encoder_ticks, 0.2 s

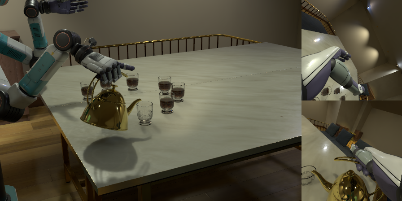R joints 20 52 39 102 23 -86 39, 466 -680 180, 37 -11 -92, 42 -86 27, 0, tips 54 100 78, 21 31 63, 5 27 57, -11 24 49, -26 28 52. L joints 60 10 -27 139 4 -88 128, 524 5 419, 57 -81 17, -82 -55 12, 93, tips 15 10 122, 21 -103 119, 4 -105 123, -13 -106 119, -28 -101 98. Torso joints 253. Camera 86 -1775 521, 39 86 -32, 91 -42 -3
2270,2638,2494,3204,2311,1069,2486,0,54,100,78,21,31,63,5,27,57,-11,24,49,-26,28,52,2726,2159,1737,3631,2094,1051,3510,93,15,10,122,21,-103,119,4,-105,123,-13,-106,119,-28,-101,98,253

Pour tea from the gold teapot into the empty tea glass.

2273,2643,2491,3204,2313,1061,2486,0,54,100,78,22,33,59,5,30,55,-12,27,47,-27,29,50,2726,2160,1738,3632,2095,1051,3510,93,15,10,122,21,-103,119,4,-105,123,-13,-106,119,-28,-101,98,253
